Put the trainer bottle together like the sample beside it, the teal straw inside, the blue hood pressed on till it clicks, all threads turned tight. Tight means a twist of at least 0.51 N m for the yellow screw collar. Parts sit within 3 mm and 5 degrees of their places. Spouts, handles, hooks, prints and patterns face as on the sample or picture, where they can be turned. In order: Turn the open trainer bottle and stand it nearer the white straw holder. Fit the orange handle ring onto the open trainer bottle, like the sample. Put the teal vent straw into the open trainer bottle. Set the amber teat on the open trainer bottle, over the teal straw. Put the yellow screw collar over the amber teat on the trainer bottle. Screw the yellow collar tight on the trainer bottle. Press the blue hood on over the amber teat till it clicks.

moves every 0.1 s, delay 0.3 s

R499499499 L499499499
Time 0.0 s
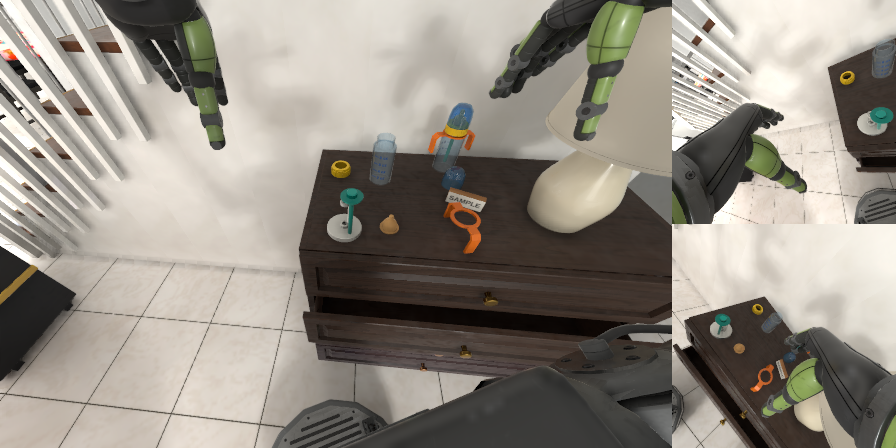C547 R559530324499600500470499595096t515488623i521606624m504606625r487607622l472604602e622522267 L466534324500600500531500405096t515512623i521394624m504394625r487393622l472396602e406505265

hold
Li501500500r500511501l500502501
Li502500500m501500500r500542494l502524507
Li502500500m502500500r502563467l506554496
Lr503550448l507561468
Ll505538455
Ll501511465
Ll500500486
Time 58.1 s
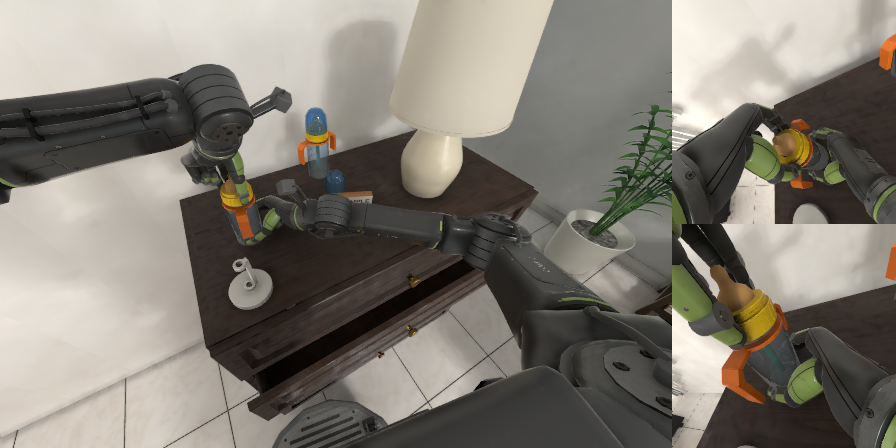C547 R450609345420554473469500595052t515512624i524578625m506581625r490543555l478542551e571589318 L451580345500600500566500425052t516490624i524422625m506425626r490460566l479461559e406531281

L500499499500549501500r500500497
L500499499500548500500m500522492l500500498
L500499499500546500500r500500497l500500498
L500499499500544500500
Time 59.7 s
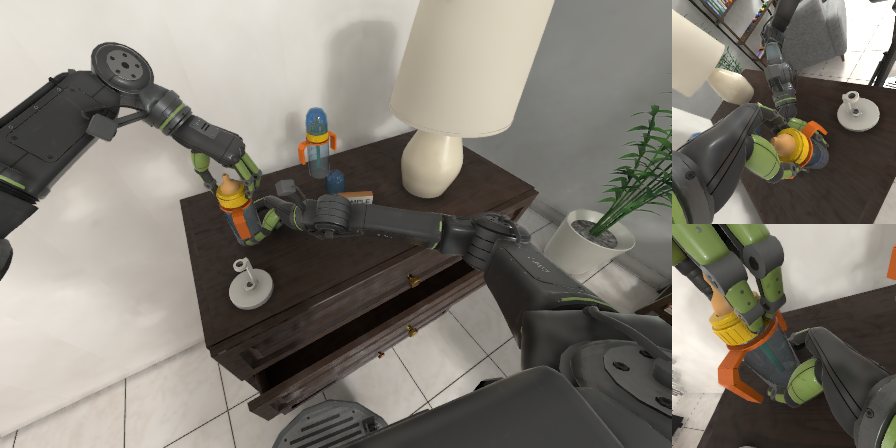C547 R450609345420555474469500595052t516512624i524578625m506581625r490543555l478542551e571589318 L451581345500600500400500503049t514488625i524423625m506425625r490457556l478458551e402551281

Lt501500500i500501500m500501500
Lt500502500i500498500m500498500
Lt500504500i500496500m500496500
L500499499500494501500t500508500i500490500m500490500r500501502l500501501
L500499499500485500500t501505500i500489500m500489500r500503503l501503503
L500499498501470500500t501501500i500493500m500491499r500502506l500501504e476498481
L499498498501457500500t501498500i500501500m500498500r500501504l500501503
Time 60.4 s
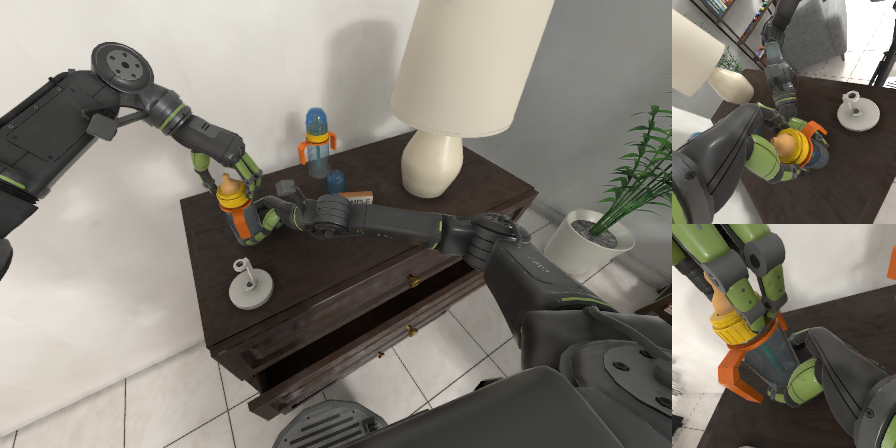C547 R450609345420555473469500595052t516512624i524578625m506581625r490543555l478542551e571589318 L451581345500600500400500503055t514491624i524420626m506422626r490457556l478458551e402551281

L499498498500453500500t501498500m500502500l501501506
L501499498500454499500t500498500r500500502
L502498499501454499500
L501498499500454499500t500499500r500500502e497482494
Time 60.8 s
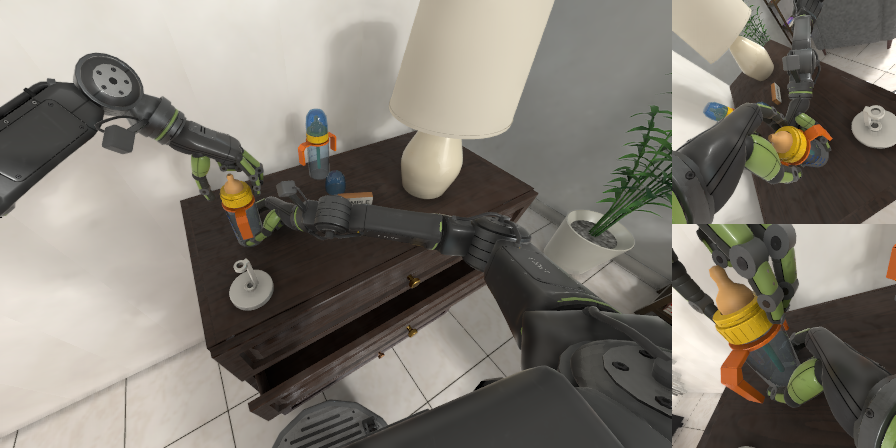C547 R451610345420554473469500595052t516512624i524578625m506581625r490543555l478542551e571589318 L451581345499600501408499461069t515495625i524411626m506411625r490459561l478460554e393551274

L501499499500454499500r500500502e504488502
L501499499500452499500r500500502
L501499499500450500500r500500502
L501498499500448500500
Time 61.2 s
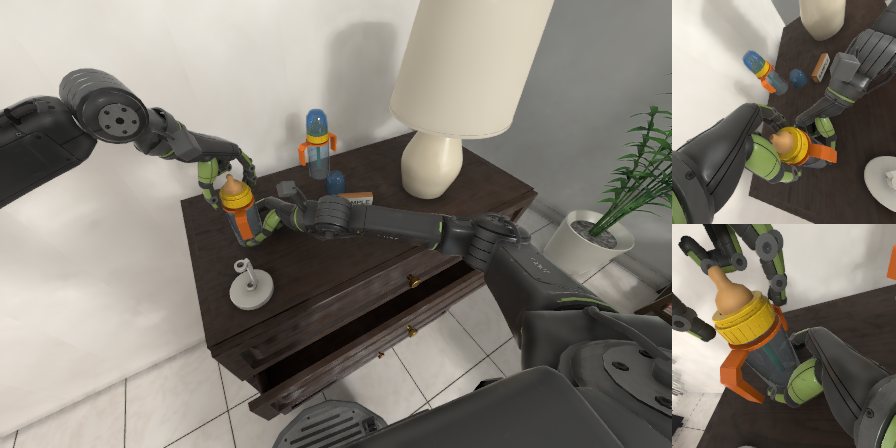C547 R450610345420554473468500595052t516512624i524578625m506581625r490543555l478542551e571589318 L451581345499600500454500411065t515493625i524413626m506413626r490460563l479461559e388544268

L501499499500447500500e534485526
L501500499500449500500
L501499498500457500500t500496500i500504500m500505500e535485520
L501500498499471500500e526482511
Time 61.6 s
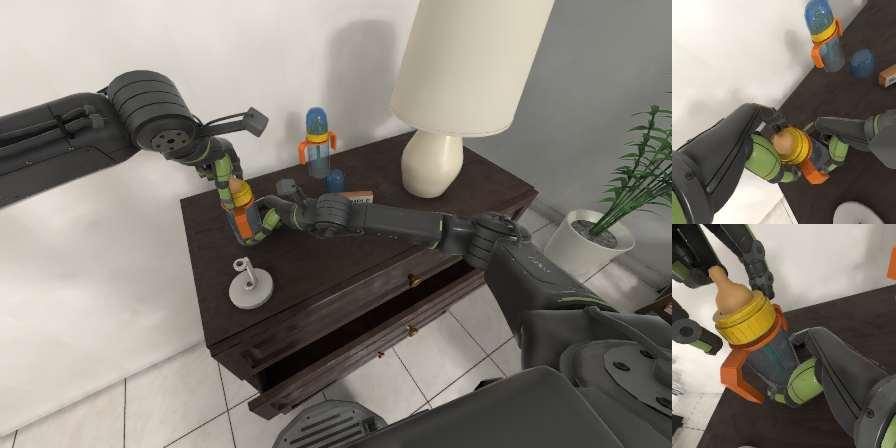C547 R450609345420554473469500595052t516512624i524578625m506581625r490543555l478542551e571589318 L451580344500600500527500404065t515493625i524413626m506413626r490460566l479461559e395539274

L500499498499485500500t500496500i500504500m500505500e515486505
Rt502543487m500478494 L500499498500494500500t500496500i500504500m500505500
Lt500501500i500505500m501505500
Li500505500m501505500
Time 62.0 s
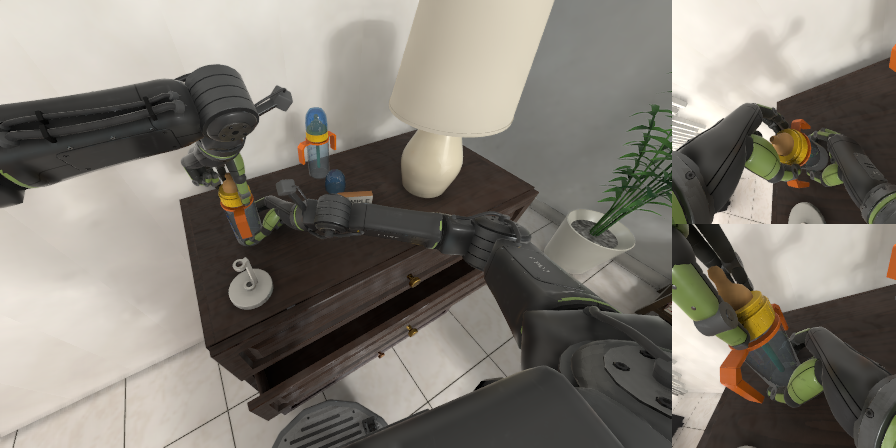C547 R450609345420554473468501595052t516512624i524578625m506581625r490543555l478542551e571589318 L451581344500600501578501438059t515490625i524416626m506417626r490460566l479461559e408532282

L500499499500503500500i500505500m500500499
L500499499500509500500i500506500
L500499499500519500500t501486499i499506499m500506498r500500499
L499500499500534500500t501469495i498513498m500515497r500500497l500500498
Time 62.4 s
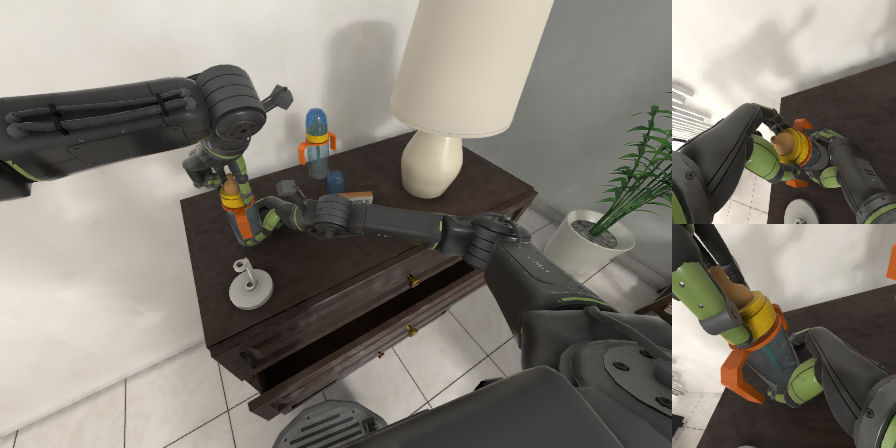C547 R450609345420554473468501595052t515512624i524578625m507581625r490543555l478542551e571589318 L451581344500600501582501442054t515491625i524421626m506422626r490460566l479461559e410531283

L499500499500545500500t503456488i498520495m499521494
L499499499500550500500t502457488i498521495r500500497l501500497
L499499499500552500500t502456487i498524494m500522493r500500497
L500499499500550500500l501499497
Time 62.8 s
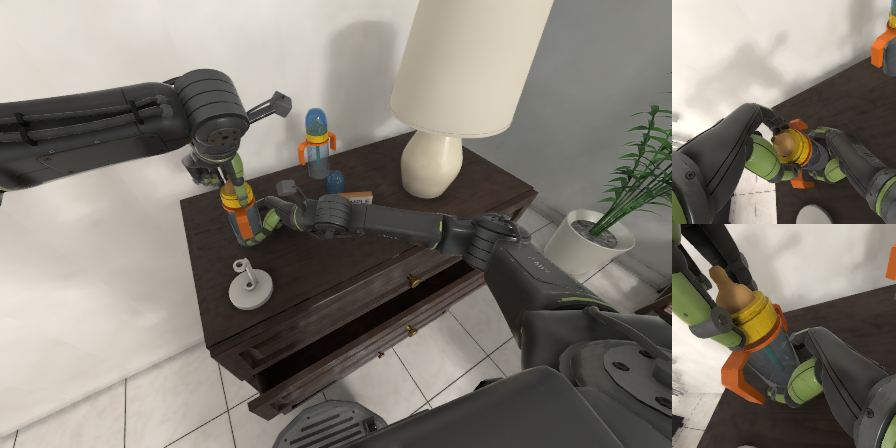C547 R450609345420554473469501595052t515512624i524578625m507581625r490543555l478542551e571589318 L451581344500600501560501420051t516489624i524423626m506424625r490460565l479461559e403532279

L500499499500548500500r500500497
L500499499500546500500
L500499499500544500500r499499497l500500498
L500499499500545500500
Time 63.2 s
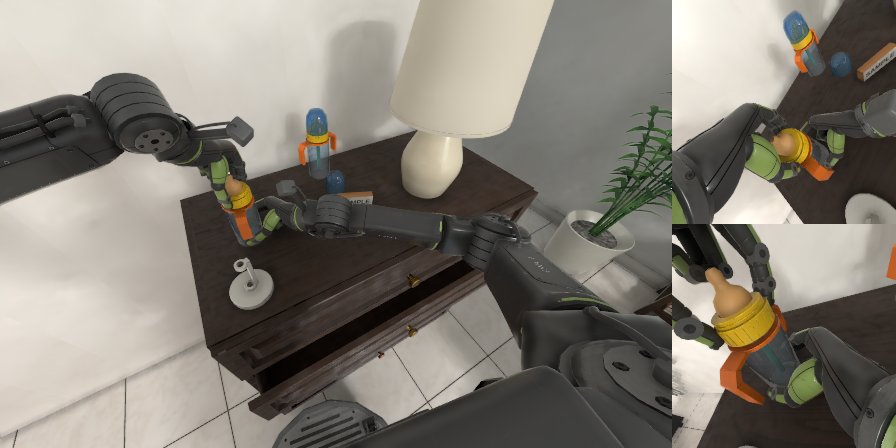C547 R450609345420554473469501595052t515512624i524577625m507581625r490543555l478542551e571589318 L451581345500600500489500401049t516488625i524423626m507425625r491460561l480461556e390539269

L501499499499546500500
L501499499499547501500t501457487r500499498l500499499
L501499499500548501500
L501499499500541501500
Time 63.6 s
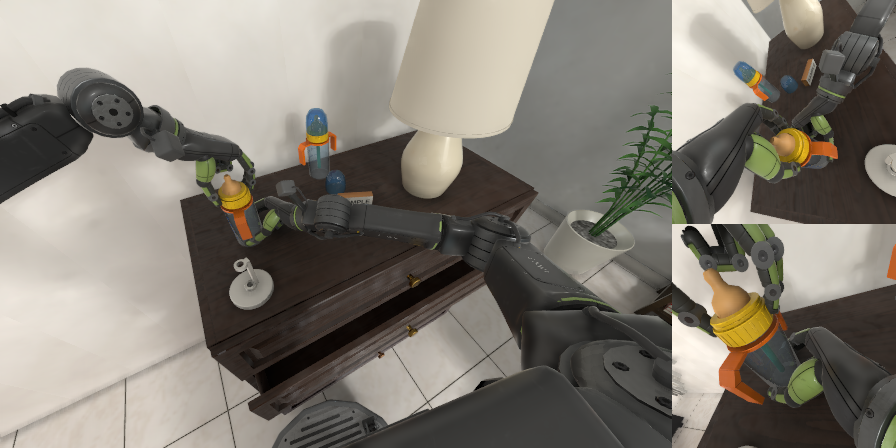C547 R450609345420554473469500595052t515512624i524578625m507581625r490543555l478542551e571589318 L451581345500600501428500430049t516488625i524423626m507424625r490459558l479460553e388547269

L500499499500527501500r500498499l500499499
L500499498501514501500
L499499498500506501500
hold
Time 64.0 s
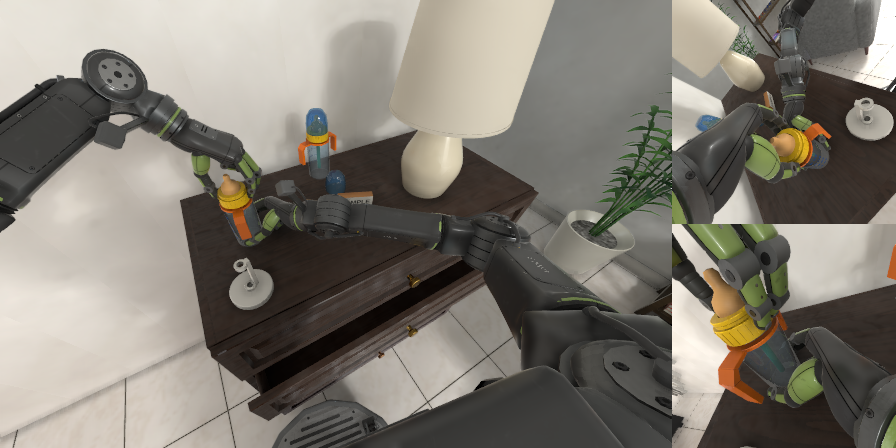C547 R450609345420554473469501595052t515512624i524578625m507581625r490543555l478542551e571589318 L451581345500600500400500490049t515488625i524423626m507424625r490458556l479459552e399551279

hold
Lt502464491i498519496m499518494
Lt500486498i499507499m500507498
Lt500501500i500499500m500499500
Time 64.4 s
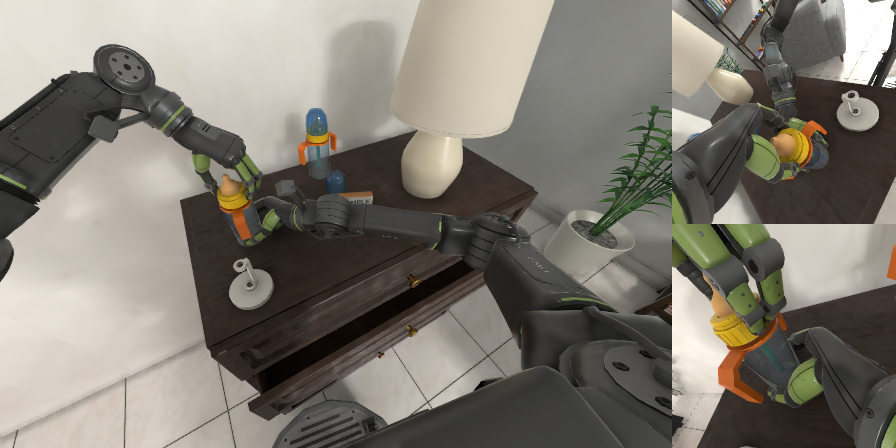C547 R450609345420555473469501595052t515512624i524578625m507581625r490543555l478542551e571589318 L451581345500600500400500504049t515488625i524423626m507424625r490457556l478458551e402551281

L499499499501498501500t500503500i500497500m500497500
L500499499501493501500t500505500i500496500m500496500
Rt504544487 L500499498500485500500t500508499i500490500m500490500r500501502l500500502
L500499498500470500500t500504500i499491500m500490500r500502506l500501503e479498484
L499499499500457500500t500501500i499496500r500502504l501502506
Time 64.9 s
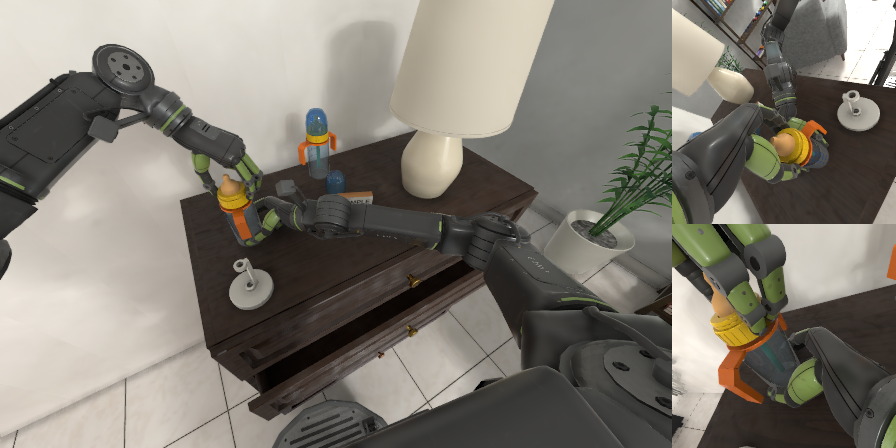C547 R450609345421555473469501595052t515512624i524578625m507581625r490543555l478542551e571589318 L451581345500600501400500501055t515490625i524420626m507421625r490457556l478458551e402551281

L500498498500453500500t500498500i500501499m499500500r500503504l500501504
L501497498501454499500t500497500i500502500r500502504l500500503e482485480
L501498499501455499500m500503500l500500502
L501498499500456499500i500501500
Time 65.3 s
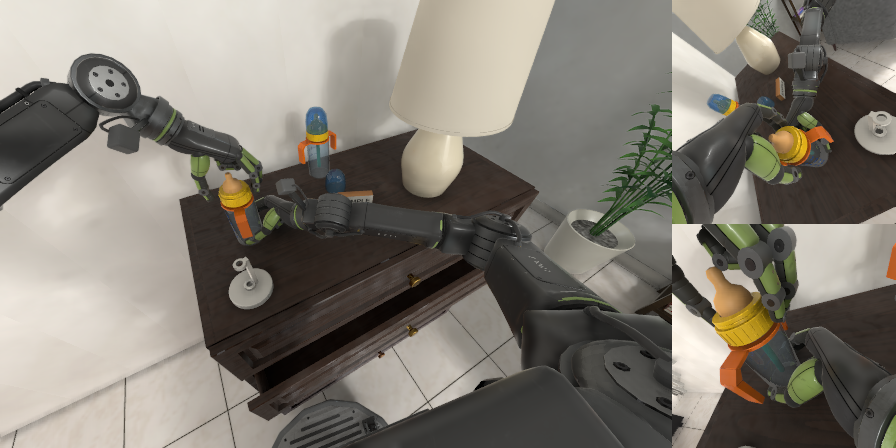C547 R451609345421555473469501595052t515512624i524578625m507581625r490543555l478542551e572589318 L451581345499600500412499453069t515495624i524412626m507411625r490459560l478460556e393550274

L501499499500456499500r500500502e504491503
L501499499500453500500l500500501
L501499499500450499500r500499501
L501499499500448499500r500499501l501501501
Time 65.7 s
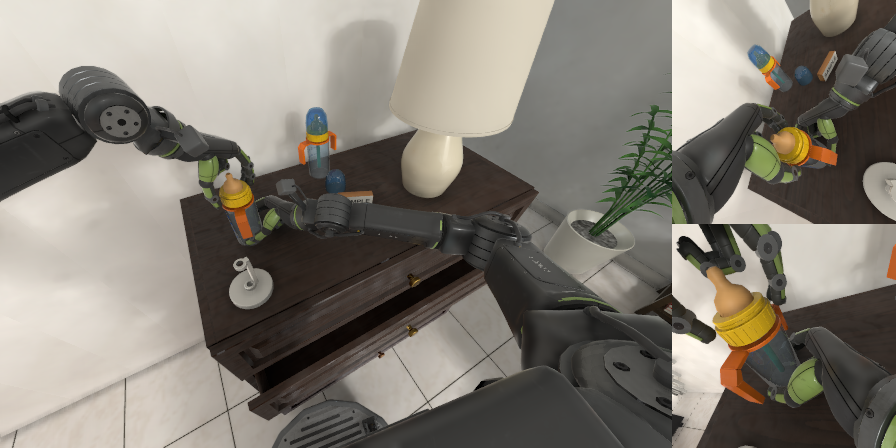C547 R450609345421554473468501595052t515512624i524578625m507581625r490543555l478542551e571589318 L451580345499600500461500408064t515493624i524414625m506413625r490461564l478460558e388543268

L501499499500448500500e534485526
L501500499500450500500
L501499499500455500500t500495500i500505500m500505500e535491522
L501500498499469500500e527489514
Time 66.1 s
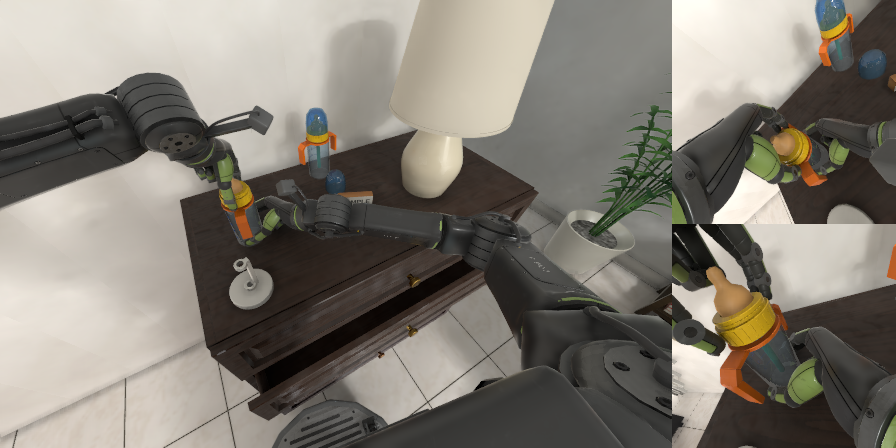C547 R450609345421554473468501595052t515512624i524578625m507581625r490543555l478542551e571589318 L451581344501600500535500406064t515493624i524414625m506414625r490460566l479461559e395538274

L501499498499484500500t500495500i500505500m500505500e516488506
L500499498500494500500t501501500i500505500m500505500
Li500505500m500505500
Li500501500m500505500
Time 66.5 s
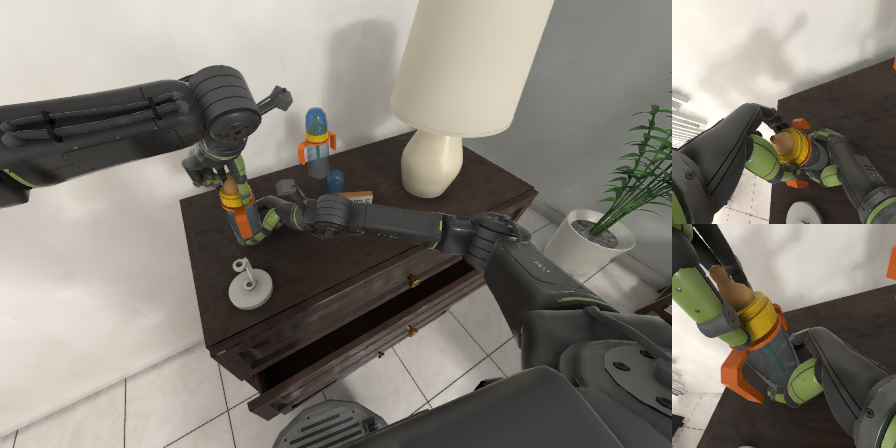C547 R450609345420554473468501595052t516512624i524578625m507581625r490543555l478542551e571589318 L451581344500600501580500439057t514490624i524418625m506418625r490460566l479461560e408533282

Li500499500m500505500
L500499499500504500500m500505500
L500499499500511500500t501488500i499506500m500504499r500500499
L500499499500523500500t502471496i499514498m499511496r500500497l500500498
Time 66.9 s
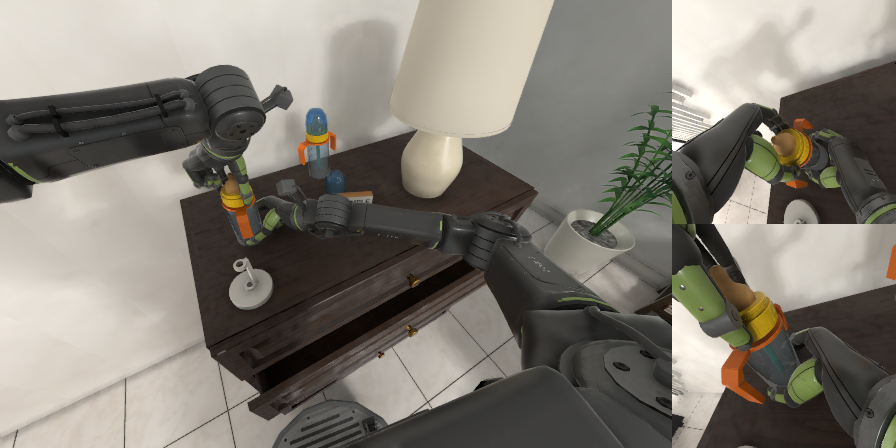C547 R450609345420554473468501595052t516512624i524578625m507581625r490543555l478542551e571589318 L451581344500600501581501442055t514492624i524421625m506423625r490460566l479461560e410531283

L499500499500535500500t503457489i498521496m499518493l500500497
L499500499500545500500t502457488i498522495m500519493r500500497
L499499499500550501500t502456487i498524494m500521493r500500497l501499497
L499499499500551501500t502457487r500500497
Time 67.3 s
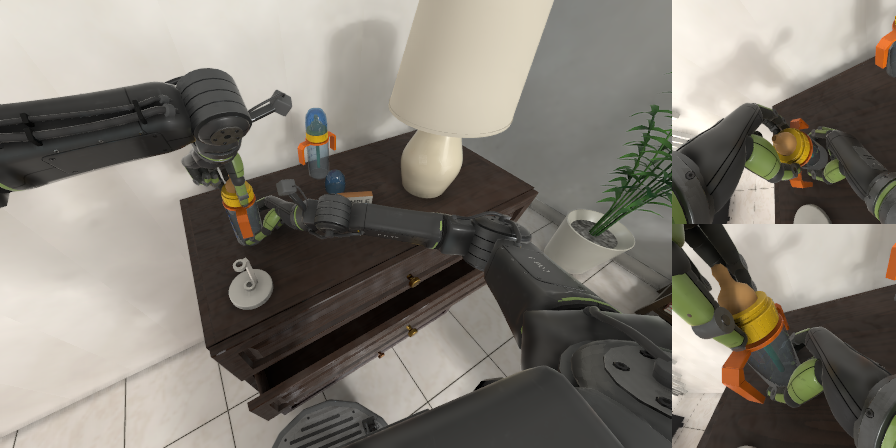C547 R450609345420554473469501595052t516512624i524578625m507581625r490543555l478542551e571589318 L451581344500600501564500423050t516489624i524422625m506425625r490460564l479461558e405532280

L500499499500550500500r500500497l501499498
L500499499500548500500r500500497l500500498
L500499499500546500500
L500499499501542500500r499499498l500500498e498513500
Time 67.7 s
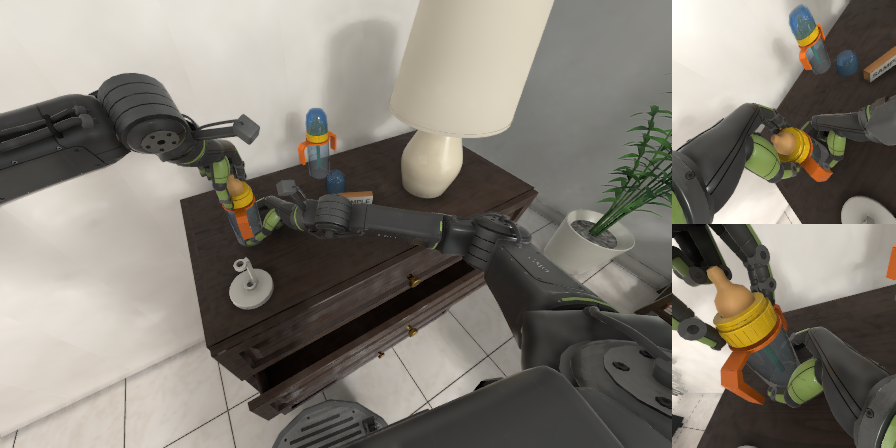C547 R450609345420554473469500595052t515512624i524577625m507581625r490543555l478542551e571589318 L451581345499600500495500400048t515487624i525422625m505426625r491460561l479460555e392538271

L501499499501538500500
L501499499500528500500
L501499499500517500500t501457487r500499499l500499499
L501499498500517501500
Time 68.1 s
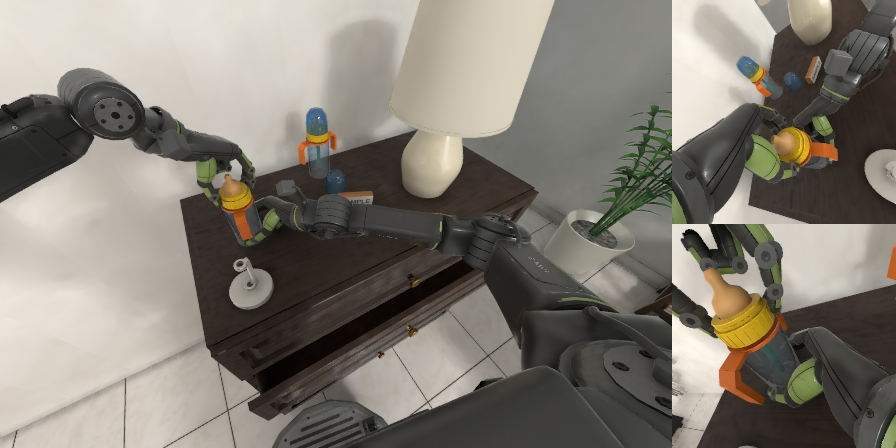C547 R450609345420554474469500595052t515512624i524577625m507581625r490543555l478542551e571589318 L451581345500600501434500425048t515487624i525422625m505426625r490460558l479460553e388545268

L501499498500522501500
Rm499479495 L501499498500524500500t497457486r500499499l500499499
L500499498500522500500
L500499498500515501500
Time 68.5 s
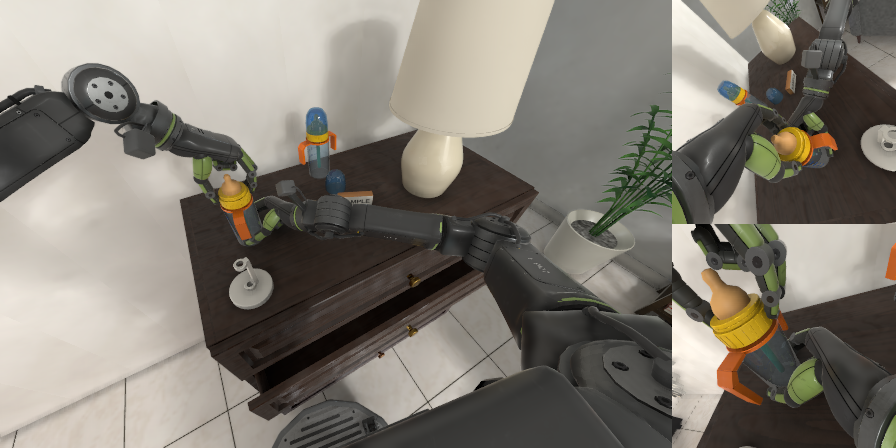C547 R450609345420554474469500595052t515511624i524577625m507580625r490543555l478542551e571589318 L451581345500600500414500449048t517487625i524422625m505426625r490459557l478459552e390548271

hold
hold
L500499498500513501500
L500499498500524501500e519498516
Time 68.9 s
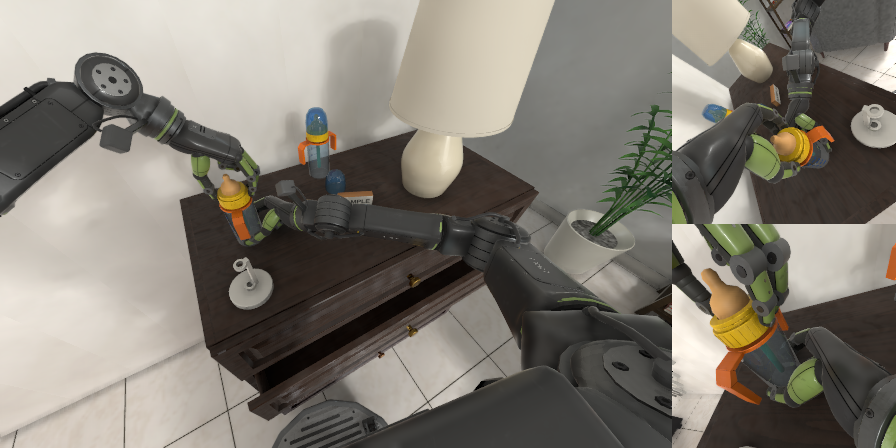C547 R450609345420554474469500595052t516511624i524577625m507580625r490543555l478542551e571589318 L451581345500600500404500472048t516487624i524422625m505426625r490458556l478458551e394551275

L501499499500527501500
L501499498500524501500t492457486i498525494r499499500
Rt500546486i498480495m499482496 L501499497500516501500t487457486i499525494m502518493
hold
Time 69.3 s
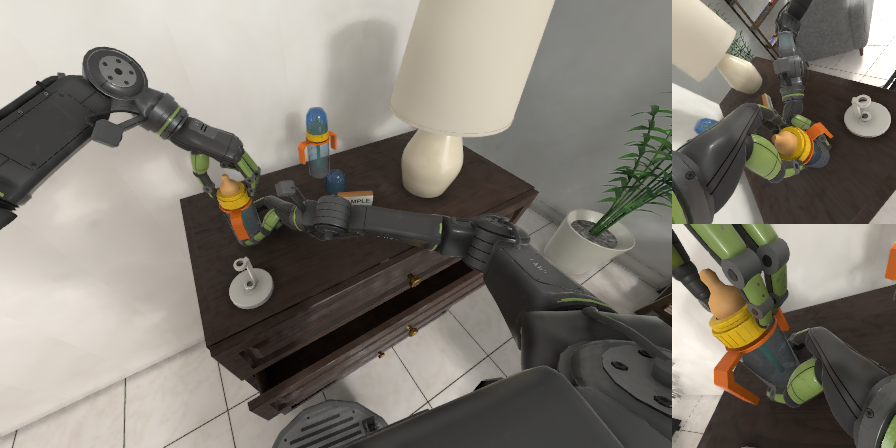C547 R450608345420554475470499595052t517510625i523576625m507579625r490543555l478542551e571590318 L451581345501600501400501493047t523487624i523422625m504428625r490458556l478458551e398550278

Lt482457486
hold
hold
Rt498546486i499480496m500483497 L500499496499494502500
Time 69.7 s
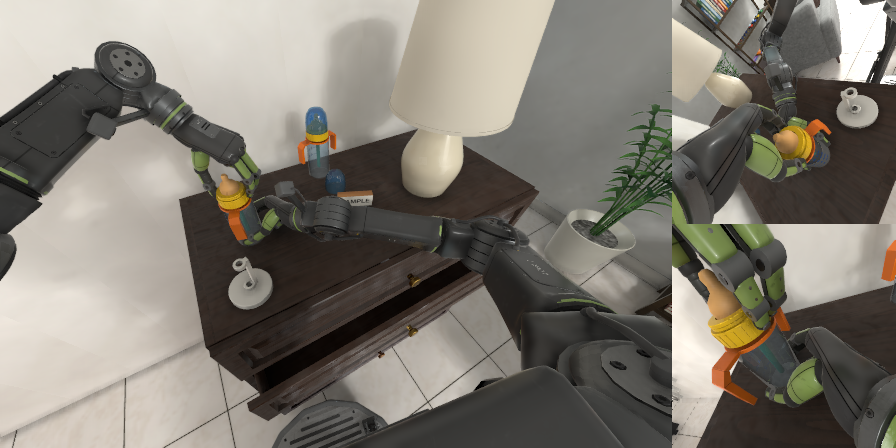C547 R450608345419555477471499596052t518510625i523576624m506578624r490543555l478542551e571591317 L451581345501600501400501508046t526487624i521422625m503429625r489457556l478458551e403550282

L500499496499484502500e487498491
L499499496500479501500t483457486m503518493e481497485
Rt499535492i499485497m500486498 L499499496500479501500
Rt500512499i500494499m500495499 L500499497500487501500t488457486i499524495
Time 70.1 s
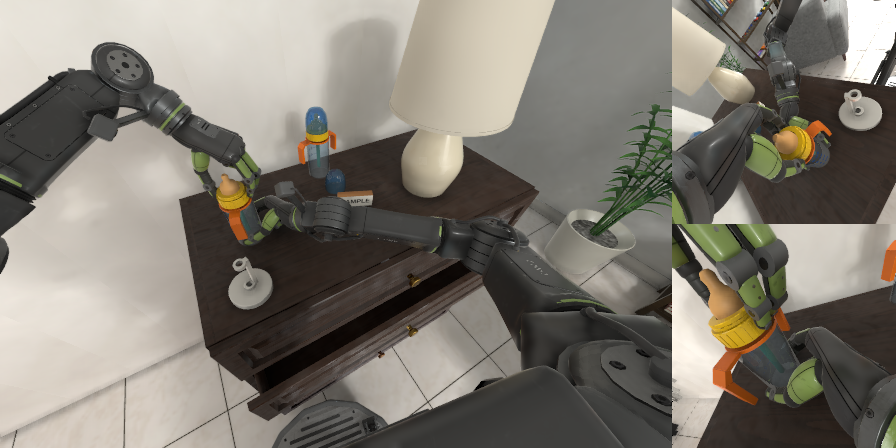C547 R450608345419554477472499596052t517510625i523576624m506579625r490543555l478542551e571591317 L451581345501600500400501498047t523487624i522422625m504428625r489457556l478458551e401550281

Rt501498500i500501500m500500499
Rt500497500i500503500m500503500 Lt493458487i498523495
Rt498496499i500505500m500505500 L500499499
Rt497487499i500516501m500518501r500499504l501498503 L499499499500501501500t504460488m499523492
